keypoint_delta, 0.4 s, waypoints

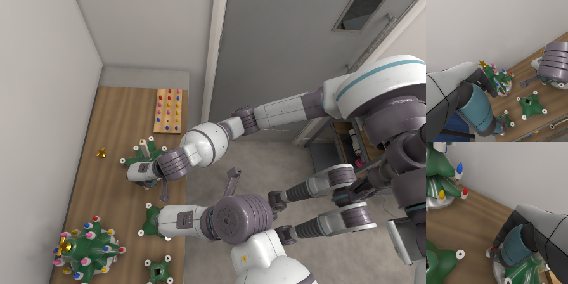R -167 900 275, 0 100 0, -97 0 22, 0, tips 22 44 153, 24 72 155, 9 56 78. L -19 659 93, 0 100 0, 100 0 3, 35, tips 22 -20 153, 22 -96 154, 8 -55 93. Base. Camera 995, 9 88 46, 99 -10 0

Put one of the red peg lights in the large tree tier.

R500503500t501509498i501491498m500500500 L500500500504500500495500500t499501500i500500500m500500500
